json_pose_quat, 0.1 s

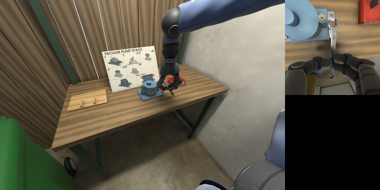R 606 -301 100, 0 -14 -99, 2 -99 14, 4, tips 0 -14 158, 15 12 162, -15 12 162. Base. Head -13 39. Camera 138 -24 473, 76 -17 -63, -22 -98 0
{"arm": {"position": [0.606, -0.301, 0.100], "rotation": [0.068, 0.998, 0.011, -0.003], "gripper": 0.004, "thumb": [0.000, -0.014, 0.158], "index": [0.015, 0.012, 0.162], "middle": [-0.015, 0.012, 0.162]}, "base": [0.000, 0.000, 0.000], "head": [-0.223, 0.680]}

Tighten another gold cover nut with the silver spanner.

{"arm": {"position": [0.619, -0.333, 0.099], "rotation": [0.076, 0.997, 0.020, 0.000], "gripper": 0.000, "thumb": [0.000, -0.007, 0.155], "index": [0.015, 0.002, 0.155], "middle": [-0.015, 0.004, 0.158]}}
